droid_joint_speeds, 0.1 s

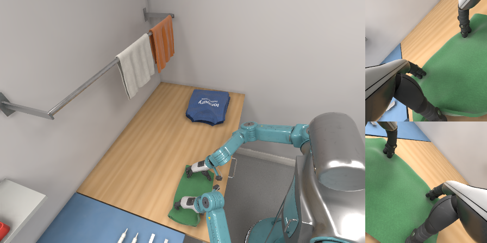R joints 75 23 -68 102 33 -88 61, 578 -61 805, -2 0 -100, 99 10 -2, 96, tips 15 -12 123, 21 104 125, 4 107 125. L joints 62 25 -51 108 25 -96 55, 572 115 805, -2 0 -100, -100 -1 2, 96, tips 16 12 123, 21 -104 124, 4 -107 125. Torso joints 179. Base. Camera 436 443 1730, 28 -66 -69, -94 -33 -6

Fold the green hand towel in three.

[-0.02, 0.01, -0.01, 0.05, -0.03, -0.01, 0.02, 0.00, 0.000, 0.000, 0.000, 0.000, 0.000, 0.000, 0.000, 0.000, 0.000, -0.01, 0.01, 0.00, 0.02, 0.00, -0.01, 0.01, 0.00, 0.000, 0.000, 0.000, 0.000, 0.000, 0.000, 0.000, 0.000, 0.000, 0.000, 0.000, 0.000, 0.00]
